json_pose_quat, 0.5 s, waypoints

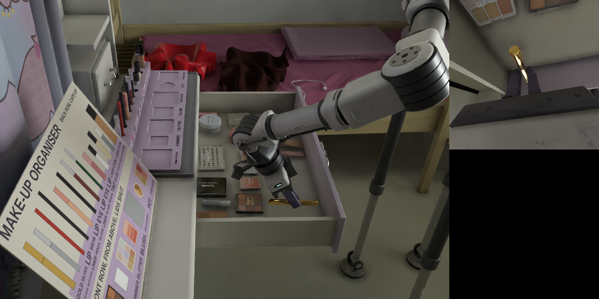R 544 127 70, -51 9 -86, -15 -99 -2, 14. Base. Camera 884 899 804, -17 -80 -58, -98 20 2
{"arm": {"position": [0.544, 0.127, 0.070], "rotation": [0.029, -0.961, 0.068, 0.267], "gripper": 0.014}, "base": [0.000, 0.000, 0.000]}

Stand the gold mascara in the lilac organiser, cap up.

{"arm": {"position": [0.655, 0.082, 0.166], "rotation": [0.016, -1.000, -0.020, 0.014], "gripper": 0.010}}
